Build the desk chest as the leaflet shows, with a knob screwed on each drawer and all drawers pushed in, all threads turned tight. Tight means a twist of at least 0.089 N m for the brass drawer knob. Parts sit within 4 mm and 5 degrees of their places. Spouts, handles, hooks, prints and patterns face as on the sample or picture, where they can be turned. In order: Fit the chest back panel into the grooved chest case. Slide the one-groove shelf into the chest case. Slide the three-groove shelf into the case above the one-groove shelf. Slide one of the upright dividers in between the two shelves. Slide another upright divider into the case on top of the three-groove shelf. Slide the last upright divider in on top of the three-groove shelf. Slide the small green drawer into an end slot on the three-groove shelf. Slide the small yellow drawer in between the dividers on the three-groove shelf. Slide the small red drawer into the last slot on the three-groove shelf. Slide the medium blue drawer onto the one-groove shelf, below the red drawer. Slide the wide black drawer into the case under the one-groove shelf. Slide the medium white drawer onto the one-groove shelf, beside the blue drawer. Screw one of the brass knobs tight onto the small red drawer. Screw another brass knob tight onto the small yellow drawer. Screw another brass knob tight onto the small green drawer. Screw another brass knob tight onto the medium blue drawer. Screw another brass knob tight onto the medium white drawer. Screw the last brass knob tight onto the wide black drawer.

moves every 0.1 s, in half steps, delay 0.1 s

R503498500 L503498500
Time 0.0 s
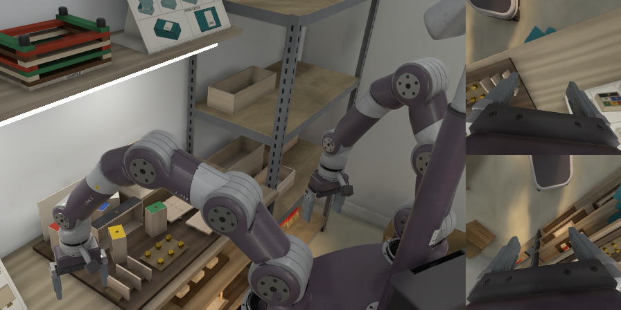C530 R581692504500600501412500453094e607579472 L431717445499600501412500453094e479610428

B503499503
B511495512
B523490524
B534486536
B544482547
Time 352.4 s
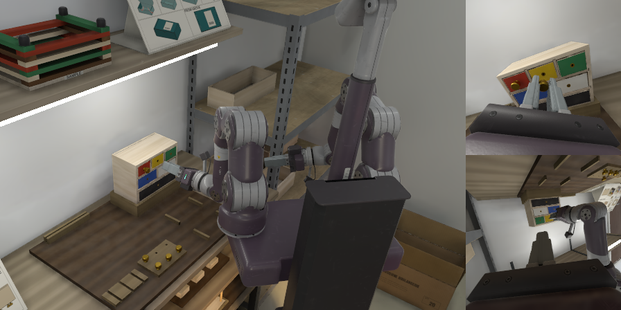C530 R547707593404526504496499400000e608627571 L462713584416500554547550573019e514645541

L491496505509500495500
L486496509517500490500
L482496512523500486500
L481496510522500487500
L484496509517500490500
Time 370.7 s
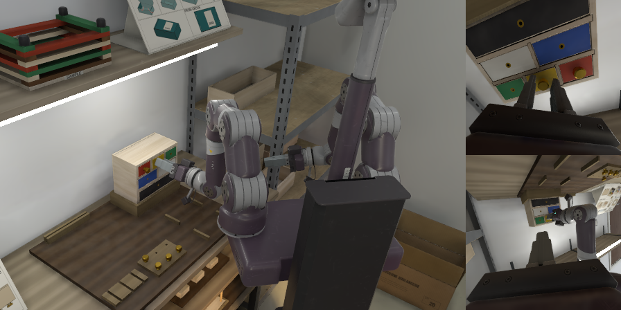C530 R547707593404526504496499400000e608627571 L456713588416499554451460423030e508645550

L501498498596502437500
L501498498594500438500
L501498498594500438500
L503498499595500439500
L501498498598500438500
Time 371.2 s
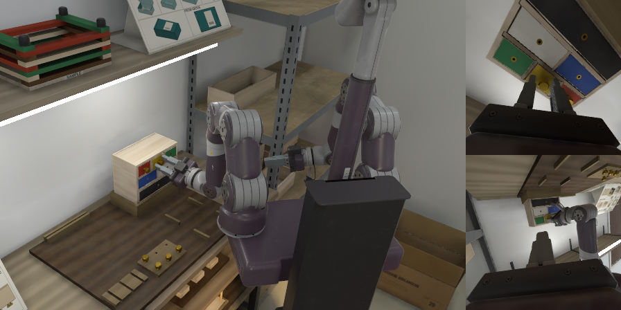C530 R547707593404526504496499400000e608627571 L456713588416499554455557431030e509645547

L501498498596500437500
L501498498596502437500
L501498498596502437500
L501498498594500437500
L501498498594500437500
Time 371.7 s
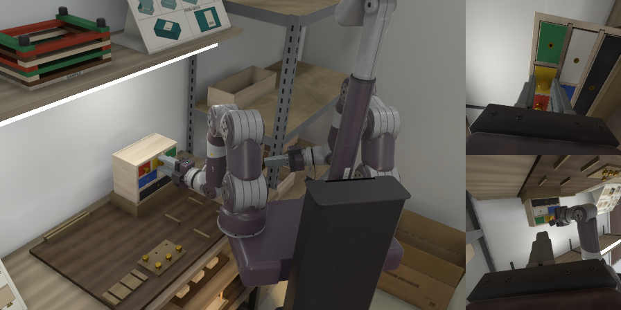C530 R547707593404526504496499400000e608627571 L456713588416499554503600507030e510646544

L501498498596500437500
L501500498595500439500
L501498498595500439500
L501498498584500445486
L501498498520500489500
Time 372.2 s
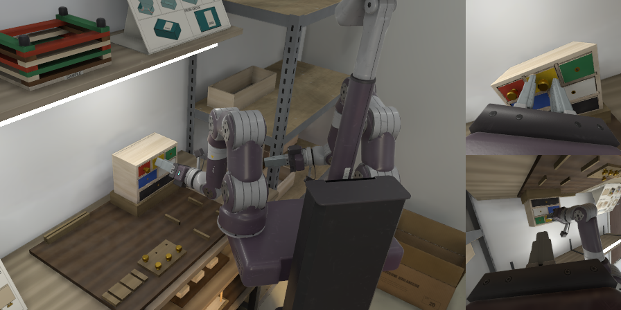C530 R547707593404526504496499400000e608627571 L456713588416499554548546575029e511646540

L501498498450500534500
L501498498410500557500
L501498498404500563500
L501498496404500563500
L501498496404500563500
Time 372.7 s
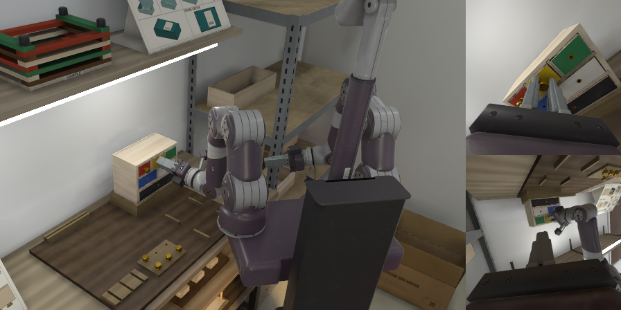C530 R547707593404526504496499400000e608627571 L456713588416499554524588540019e510646542

L501498498404500563500e494498519
L501498498406500563500
L501498498404500563500
L501498498404498563500
L501498498406498563500
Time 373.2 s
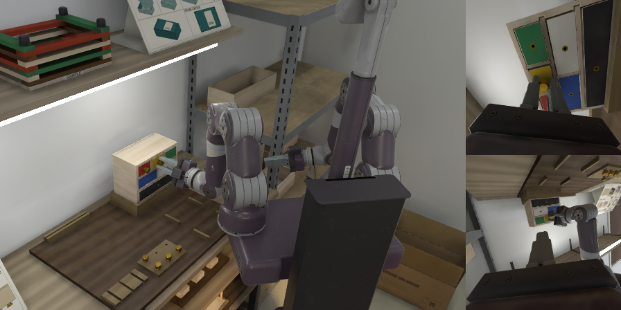C530 R547707593404526504496499400000e607627571 L456713588416499554471585456019e509645546

L501498498406500563500
L501498498405500561500
L501498498405500561500
L501496498404500563500
L501496498406500563500
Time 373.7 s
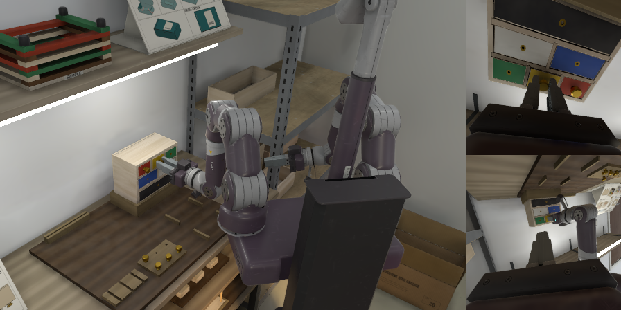C530 R547707593404526504496499400000e607626571 L456713588416500554446499416019e508645549

L501498498406500563500
L501498498406500563500
L501498496406500563500
L501496498406500563500
L501498498403498565500
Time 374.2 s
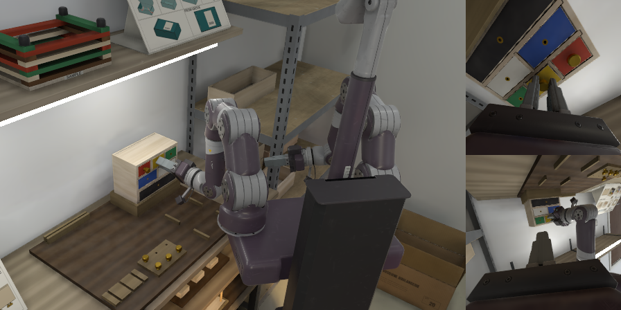C530 R547707593404526504496499400000e607626571 L456713588416500555472414457019e507644551

L501496498405498565500
L503496499406500563500
L501498498406500563500
L501498496406500563500
L501498496406500563500
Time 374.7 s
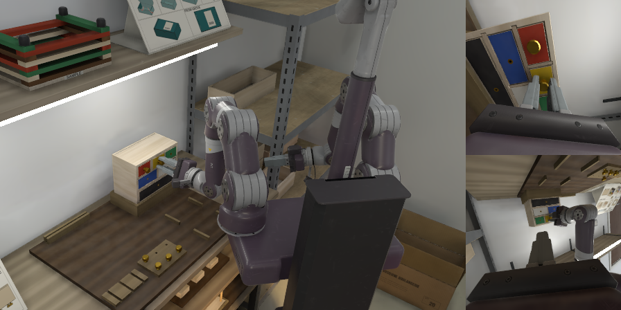C530 R547707593404526504496499400000e607626571 L456713588416499554526412540019e506644554

L501498498406500562500
L501498498410500559500
L501498498441500539500
hold
hold
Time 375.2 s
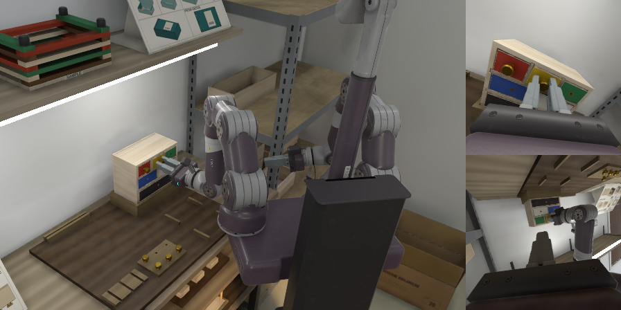C530 R547707593404526504496499400000e607626571 L456713588416499554552474581019e506644556

L501498498500500500500
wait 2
L501498498540500475511
L501498498578500450500
L501498498594500438500
L501498498594500438500
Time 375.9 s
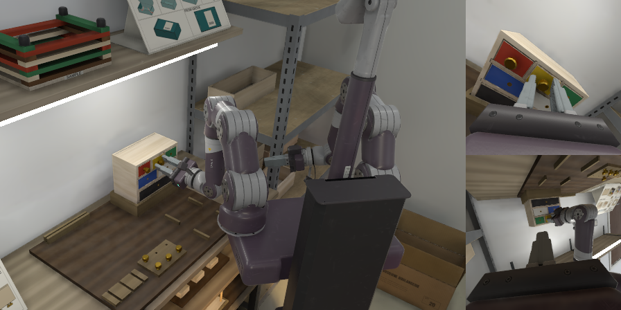C530 R547707593404526504496499400000e607626571 L456713588416499554546446570030e506644555

L501498498596500437500
L503498499596500437500
L503498499596500437500
L501498498596500437500
L501496498595500439500
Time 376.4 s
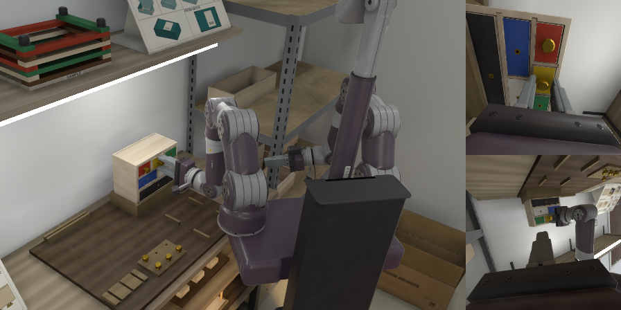C530 R547707593404526504496499400000e607626571 L456713588416499554499400497030e507644553

L501498498594500438500
L501498498594500437500
L501498498596500437500
L501498498596500437500
L501500498596502437500
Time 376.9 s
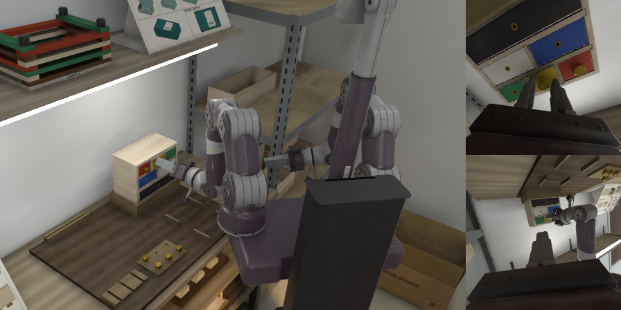C530 R547707593404526504496499400000e607626571 L456713588416499554454451426030e508644550

L501498498595502439500
L501498498596500437500
L501498498596500437500
L501498498596500437500
L501498498594500437500
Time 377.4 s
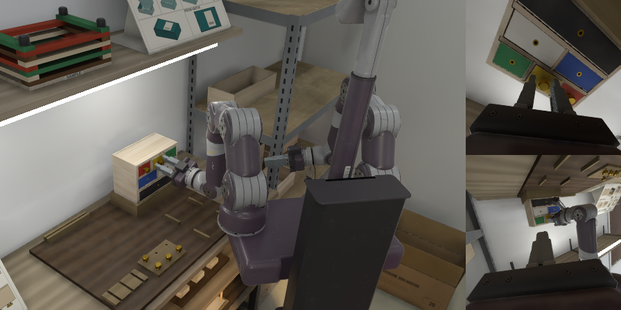C530 R547707593404526504496499400000e607626571 L456713588416499554453549427030e509645548

L501498498596500437500
L501498496596500437500
L501498498595502439500
L501498498595500439500
L501498498596500437500
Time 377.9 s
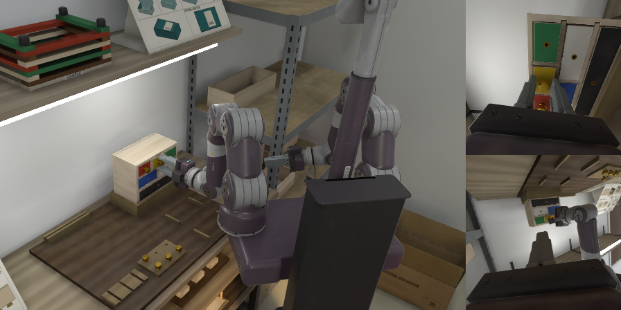C530 R547707593404526504496499400000e608626571 L456713588416499554498600498030e509645544

L501498498596500437500
L501498498596500437500
L501498498595500439500
L501498498584500445486
L501498498518500488500
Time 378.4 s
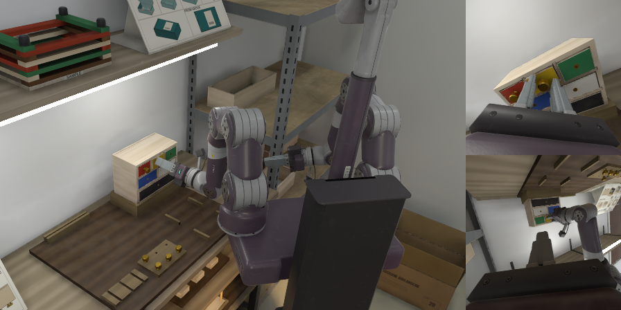C530 R547707593404526504496499400000e608626571 L456713588416499554545554571030e511646541

L501498498450500534500
L501498498412500557500
L501498498404500563500
L501498498404500563500
L501498498405500561500
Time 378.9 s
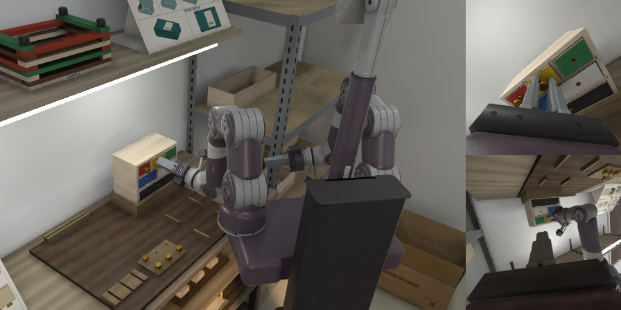C530 R547707593404526504496499400000e607626571 L456713588416499554529584546019e510646542

L501498498405500561500
L501498498404500563500
L501500498404500563500
L501498498404500563500
L501498498404500563500
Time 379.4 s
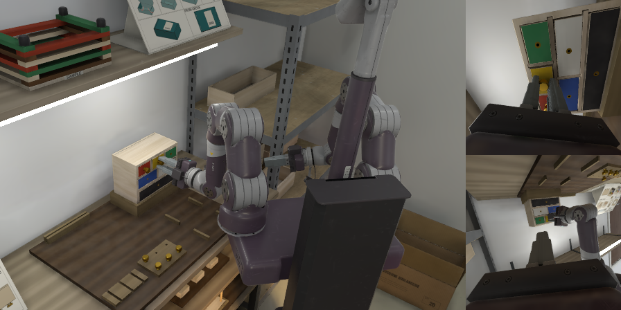C530 R547707593404526504496499400000e607626571 L456713588416499554476590464019e509645545

L501498498406500563500
L501498498404500563500
L501498498404500563500
L501498496404500563500
L501498496406500563500
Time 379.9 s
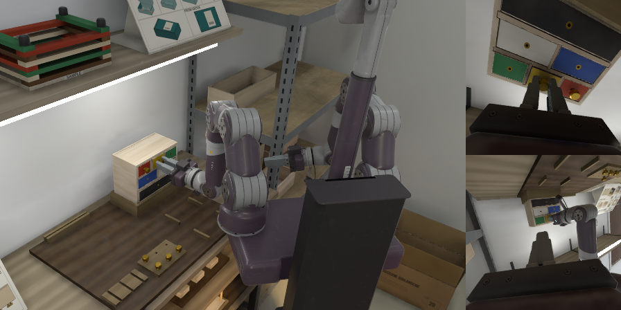C530 R547707593404526504496499400000e607626571 L456713588416499554446510417019e508645548

L501498498406498563500
L501496498404498563500
L501496498404500563500
L501498498406500563500
L501498498405500565500
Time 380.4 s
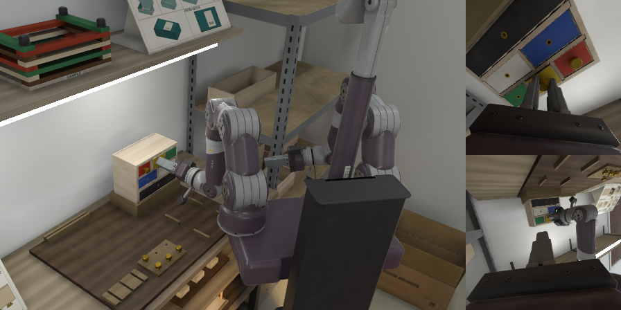C530 R547707593404526504496499400000e607626571 L456713588416500554468420450019e507644551

L501498498406500563500
L501496498406500563500
L501498498406500563500
L501498498404500563500
L503498499406500563500
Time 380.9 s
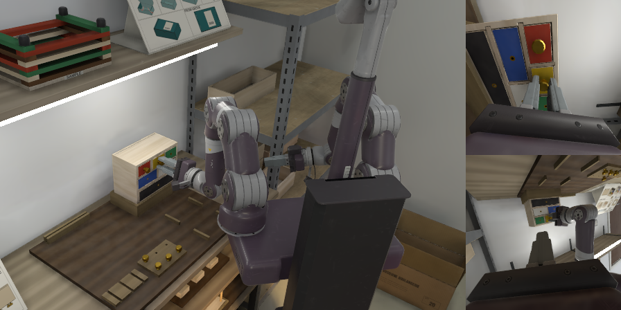C530 R547707593404526504496499400000e608626571 L456713588416500554521407532019e506644554

L503496499406500563500
L501496498412500559500
L501498498444500538500
L501498498479500515500
L501498498497500503500
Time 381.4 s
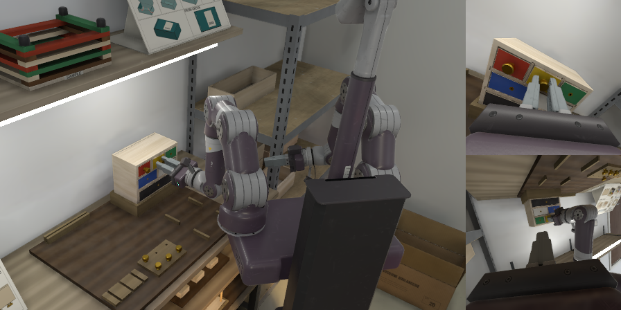C530 R547707593404526504496499400000e608626571 L456713588416499554552472581019e506644556

hold
L501498498506500496511
L501498498538500474500
L501498498575500453500
L501498498592500442500
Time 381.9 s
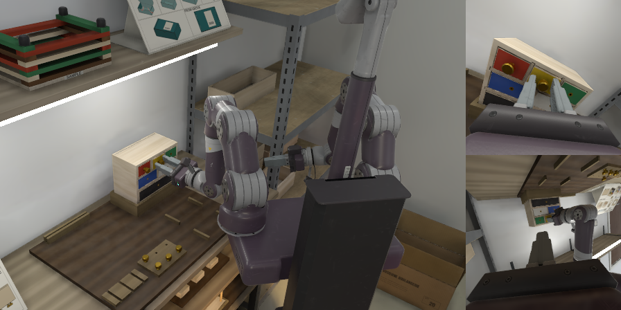C530 R547707593404526504496499400000e608626571 L456713588416500554550463578030e506644555

L501498498594500438500
L501498498596500437500
L501498498596500437500
L501498496596500437500
L501498496594500438500
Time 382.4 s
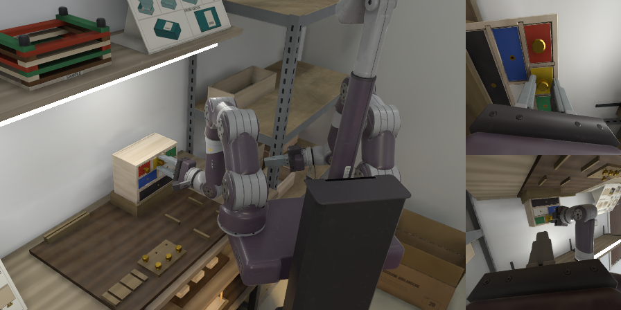C530 R547707593404526504496499400000e607626571 L456713588416499554510402514030e507644553

L501498498595500439500
L501498498596500437500
L501498498596500437500
L501498498596502437500
L501498498596502437500
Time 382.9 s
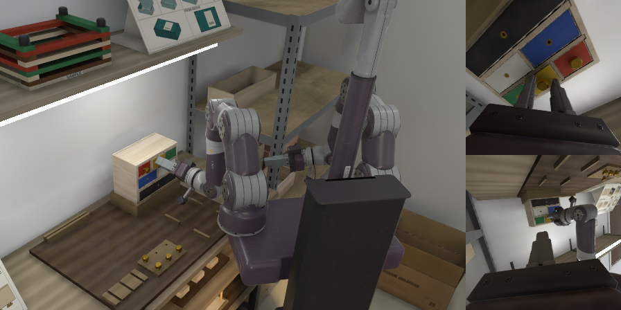C530 R547707593404526504496499400000e607626571 L456713588416499554460434436030e508645551

L501498498596500437500
L501498498594500437500
L503498499594500438500
L501498498595500439500
L501498498596500437500
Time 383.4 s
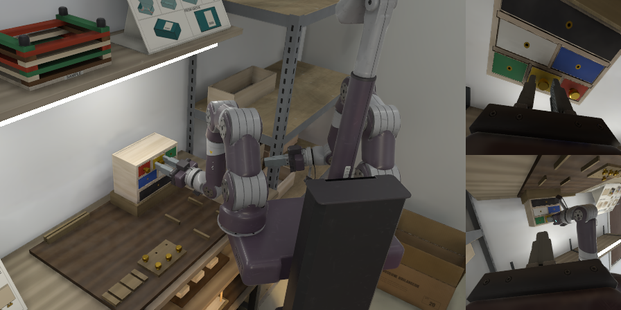C530 R547707593404526504496499400000e607626571 L456713588416499554448530420030e508645548

L501498498596502437500
L501498498596500437500
L501498498595500439500
L501498498596500437500
L501500498596502437500
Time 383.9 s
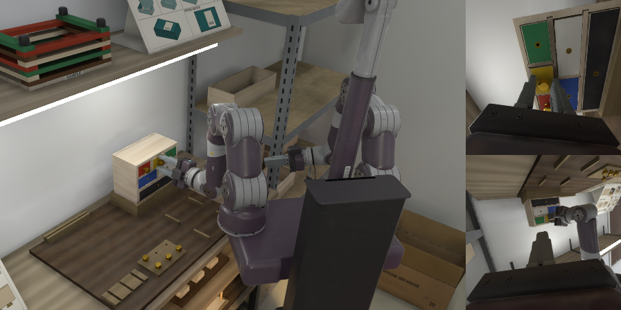C530 R547707593404526504496499400000e607626571 L456713588416499554487597481030e509645545

L501498498596500437500
L501498498595500439500
L501496498595500439500
L501498498594500438500
L501498498582500445486
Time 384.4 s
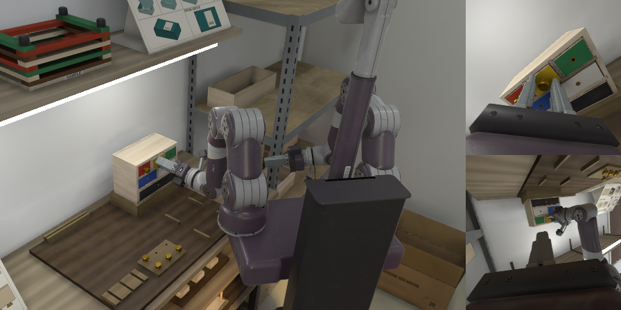C530 R547707593404526504496499400000e608626571 L456713588416499554538570560030e510646541

L501498498520500487500
L501498498453500531500
L501500498418500555500
L501498498410500559500
L501498498407500560500
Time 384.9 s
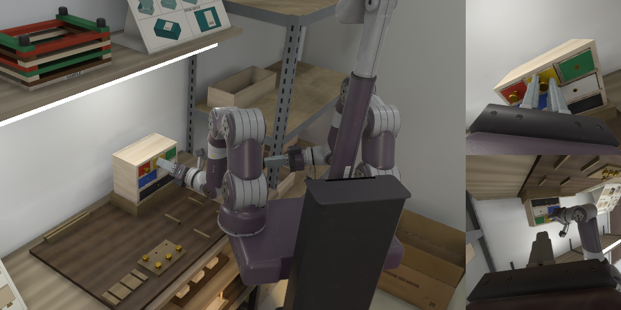C530 R547707593404526504496499400000e607626571 L456713588416499554539568562019e510646541

L501498498407500560500
L501500496410500559500
L501498498410500559500
L501498498410500559500
L501498498410500559500
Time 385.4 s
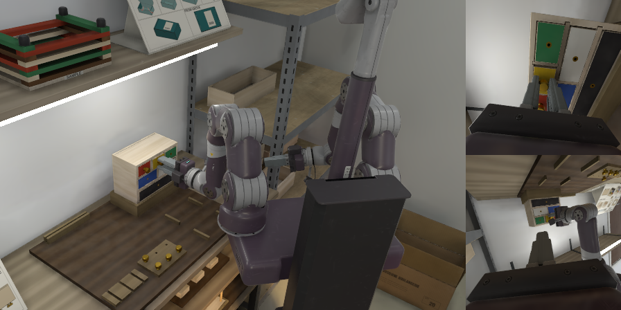C530 R547707593404526504496499400000e607626571 L456713588416499554490599486019e509645544

L501498498409500560500
L501498498409500560500
L501498498407498560500
L501498498410498559500
L501498498409500560500
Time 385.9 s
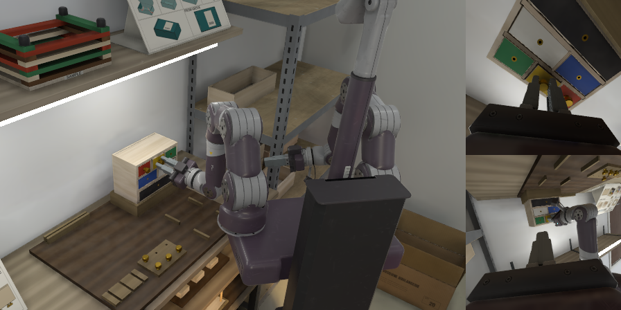C530 R547707593404526504496499400000e607626571 L456713588416499554450541423019e508645547

L501496498415500556500
L501498498444500538500
L501498498477500514500
hold
hold
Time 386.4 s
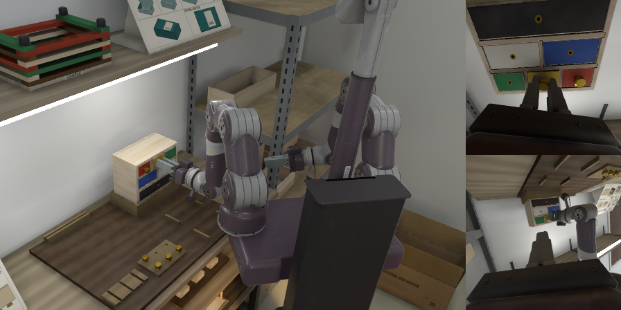C530 R547707593404526504496499400000e607626571 L456713588416499554448474419019e508645549

L498498499
L496498500
L495498502
L497498501499500502517
L498498499
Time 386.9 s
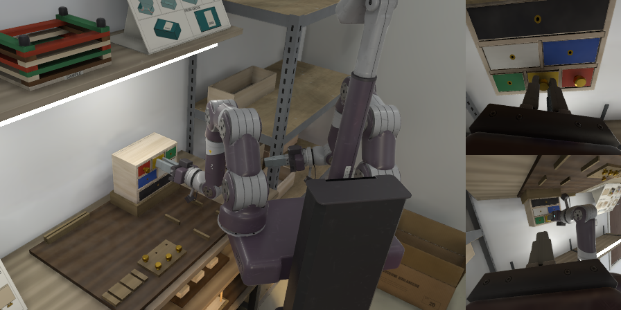C530 R548707593404526504496499400000e607626571 L456713588416499554448474419019e507645549

hold
hold
hold
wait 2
L501498498536500476500
L503498497571500453500
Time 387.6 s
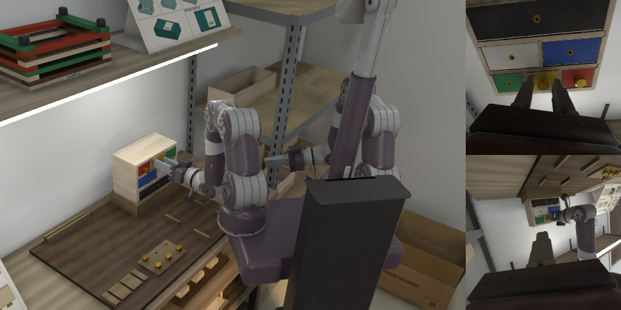C530 R547707593404526504496499400000e607626571 L455713589416499554448473419036e507645549

L504498495588500443500
L504498495588500443500
L503498497588500443500
L505500498588500443500
L505498498590500443500
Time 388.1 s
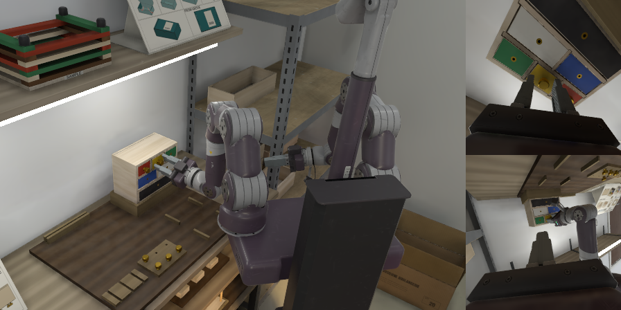C530 R547707593404526504496499400000e607626571 L456713588416499554455555430036e508645547

L504498495590500443500
L504498495588500443500
L504498495588500443500
L503498497588500443500
L504498495582500447500
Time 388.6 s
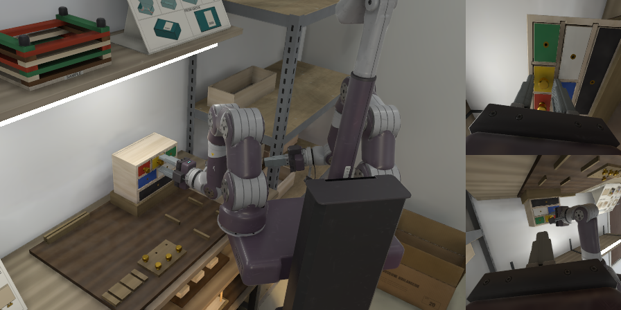C530 R547707593404526504496499400000e608626571 L457713588416499554497600497036e510645544

L516498487553500465500
L528500474521500485500
L526512450497502486500
L514526428485504479500
L505534418481504471500
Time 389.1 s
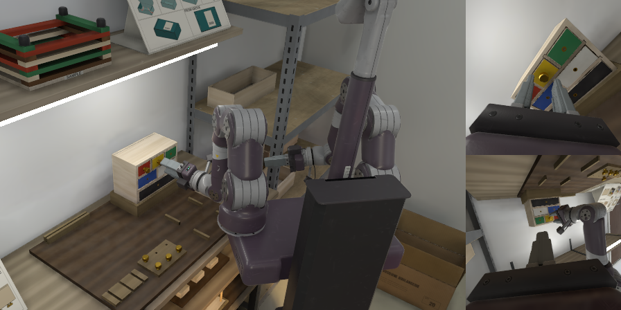C530 R547707593404526504496499400000e607626571 L461714583416503555526591534036e513644541

L502536421481504467500
L503534428479500466500
L505532433479498466500
L509530439479498466500
L510528442480496464500
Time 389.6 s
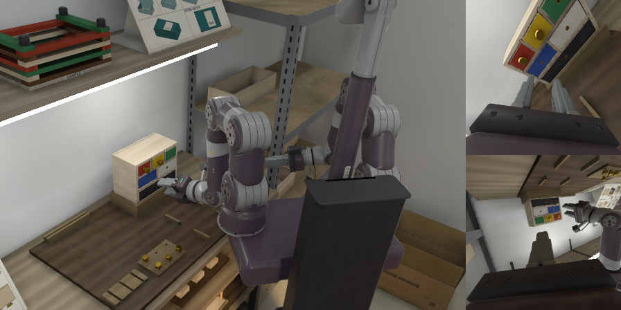C530 R547707593404526504496499400000e607627571 L462723564423535553551584519036e508633531

L511526446480494464500
L511526451482494465500
L513524451482494465500
L515524452482494465500
L518522455484494465500
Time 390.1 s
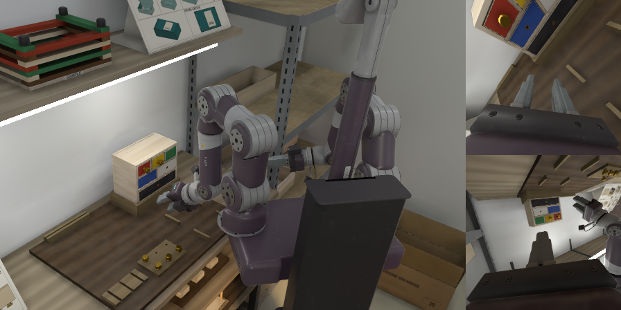C530 R547707593404526504496499400000e607627571 L465730550438566542575566509036e503623523

L520522456486494464500
L522520457487492462500
L522520457487492462500
L524520456484492464500
L525520454481490467500
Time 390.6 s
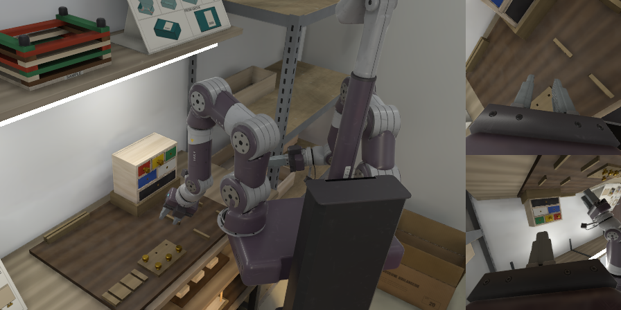C530 R547707593404526504496499400000e607627571 L470736540461587529592539507036e499617517

L527520455478492468500
L529520454478492468500
L529516454478492470500
L530514456480492470500
L524512467484494476500
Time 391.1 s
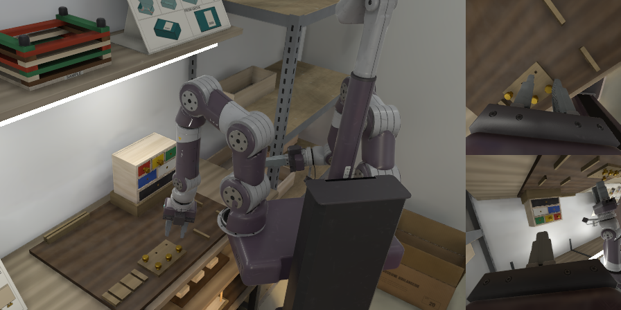C530 R547707593404526504496499400000e607627571 L477742528487599510599512510036e493616516

L516508476489496485500
hold
L504498495
hold
L501498498500500500500
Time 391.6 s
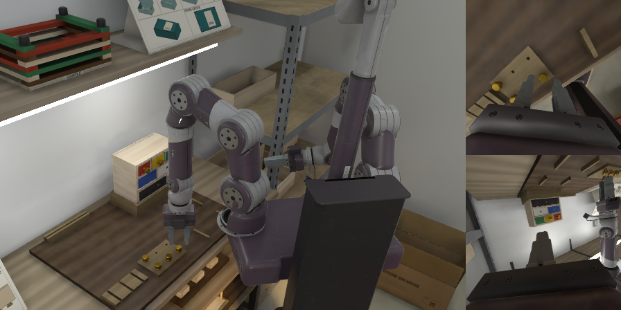C530 R547707593404526504496499400000e607627571 L480744523499600502599500512036e487617518

hold
hold
L502504501500494500497
L502512501500488500500
L503522499498484499500
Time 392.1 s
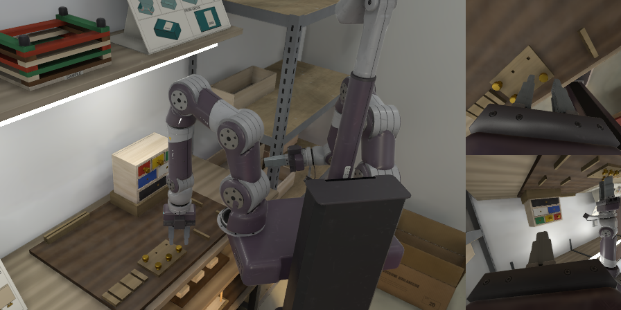C530 R547707593404526504496499400000e607627571 L480744523500600501599500514033e487617518

L501528498498482499500
L500530500
L501526498500496500500
Re501500498 L501516498e487516510
hold
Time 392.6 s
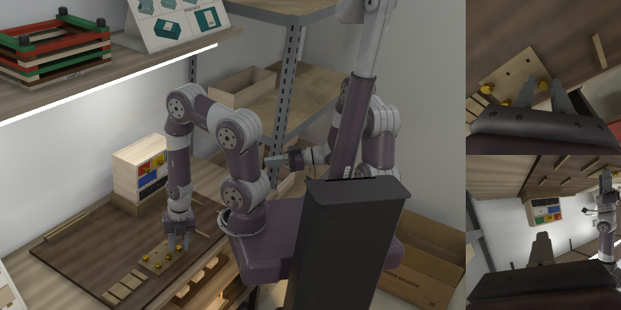C530 R547707593404526504496499400000e607627571 L480752523500600500597500524033e484624520

hold
L503498499500500500467
hold
hold
hold
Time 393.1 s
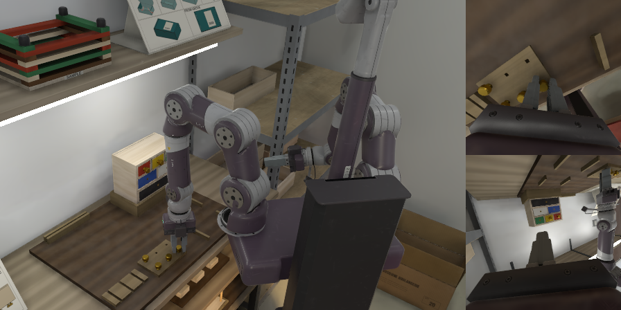C530 R547707593404526504496499400000e608627571 L480752523500600500597500524019e483625521

hold
hold
L501482498
L502466501
L500450506504500506500
L497444518509498510500
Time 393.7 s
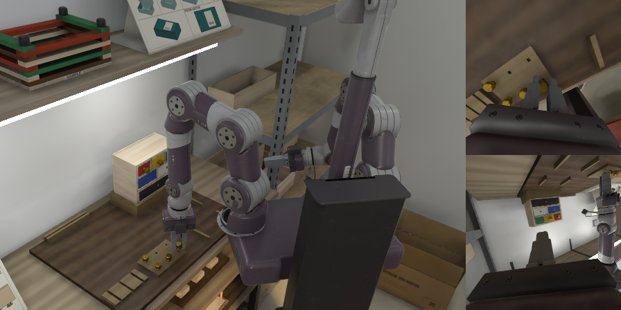C530 R547707593404526504496499400000e608627571 L480748524500600500597500524019e485622520

L493448538515498517500
L491460555521496523500
L489468565526494526500
L490470567529494525500
L490470569530496527500
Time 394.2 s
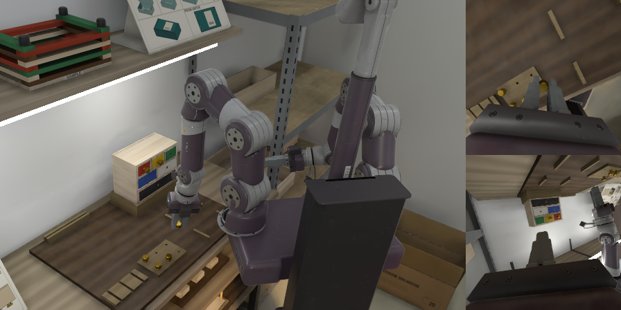C530 R547707593404526504496499400000e608627571 L478737536481597516595513529019e496612519

L490470569527496528500
L488474566525496529500
L488474566524496531500
L490476563524496531500
L493478562525494529500
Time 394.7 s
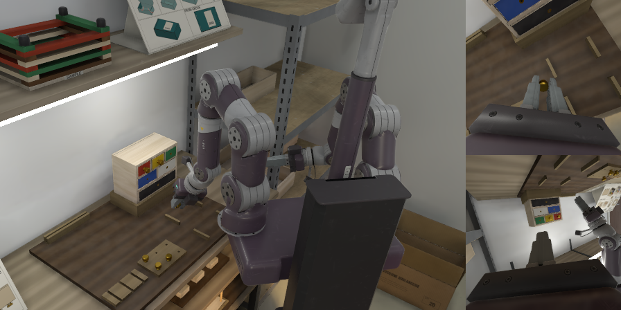C530 R547707593404526504496499400000e608627571 L475730554456583535588530538019e505612524

L493478562528492526500
L493478560531492525500
L494480558532492523500
L494480558532494522500
L496478559530496523500
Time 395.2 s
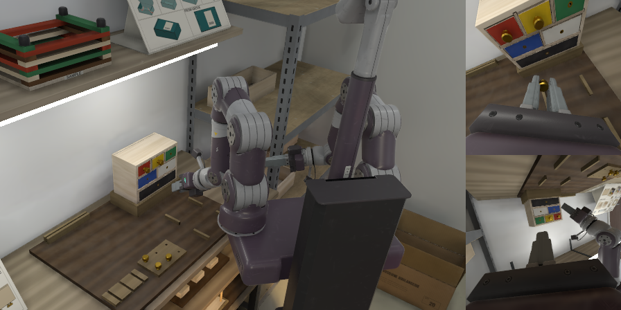C530 R547707593404526504496499400000e608627571 L473725570437560550576538552019e512620533

L496478559528496526500
L498478559525496529500
L498476559524498531500
L498476558522496532500e519554544
Re500502500 L499476556522494530500e519554544
